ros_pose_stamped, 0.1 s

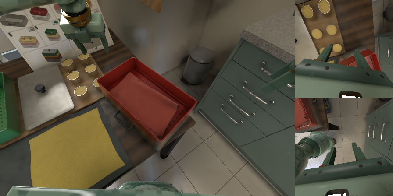R 414 -307 991, 12 13 -98, 71 -71 -1, 51. L 581 203 946, 20 3 -98, 14 -99 -1, 68. Base. Head 2 57. Camera 185 2 1248, 55 2 -84, 4 -100 0
right_pose: {position: {x: 0.4135, y: -0.3073, z: 0.9911}, orientation: {x: -0.921, y: -0.381, z: -0.078, w: 0.037}}
right_gripper: {position: 0.0506}
left_pose: {position: {x: 0.5813, y: 0.2031, z: 0.9460}, orientation: {x: -0.992, y: -0.070, z: -0.101, w: 0.010}}
left_gripper: {position: 0.0684}
base: {forward: 0.0000, left: 0.0000, turn_left: 0.000}
head: {pan: 0.036, tilt: 0.993}

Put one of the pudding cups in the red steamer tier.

right_pose: {position: {x: 0.4136, y: -0.3072, z: 0.9911}, orientation: {x: -0.921, y: -0.380, z: -0.078, w: 0.036}}
left_pose: {position: {x: 0.5792, y: 0.2056, z: 0.9452}, orientation: {x: -0.992, y: -0.076, z: -0.096, w: 0.009}}
base: {forward: -0.0001, left: 0.0000, turn_left: 0.000}
